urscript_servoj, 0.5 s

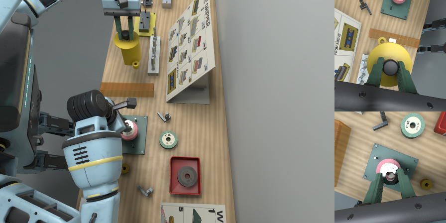R joints 109 40 -74 133 -100 97 70, 401 -123 140, 29 10 -95, 35 -94 1, 29. L joints 115 43 -61 104 111 -101 147, 450 159 254, -7 -34 -94, -98 20 0, 27. Torso joints 430. Camera 480 -383 777, 10 40 -91, 98 -18 3
servoj([1.9110, 0.6984, -1.2853, 2.3255, -1.7509, 1.6943, 1.2244]) # right
rq_move(188) # right
servoj([1.9994, 0.7436, -1.0678, 1.8233, 1.9330, -1.7711, 2.5645]) # left
rq_move(193) # left
set_torso([0.430])

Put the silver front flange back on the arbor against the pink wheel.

servoj([1.8878, 0.6762, -1.3024, 2.3295, -1.7803, 1.6772, 1.2159]) # right
rq_move(255) # right
servoj([2.0002, 0.7440, -1.0669, 1.8238, 1.9335, -1.7709, 2.5650]) # left
rq_move(255) # left
